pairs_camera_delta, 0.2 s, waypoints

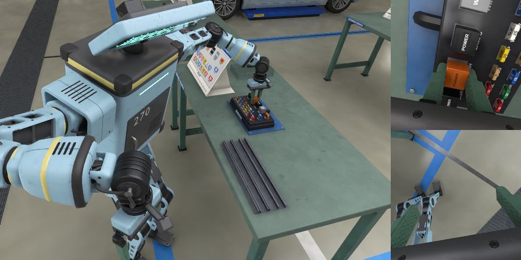R -127 245 670, -4 77 64, -47 55 -69, 110. L 340 -178 1615, -4 77 64, -96 14 -23, 27. Base. Camera 952, 4 -77 -64

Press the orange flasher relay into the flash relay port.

R: position x=+1 y=+0 z=+0 | L: position x=+0 y=+8 z=+7 rotation rx=-0.2 ry=+0.1 rz=+0.2 grip=-27 | base forward=+0 left=+0 turn_left=+0.0
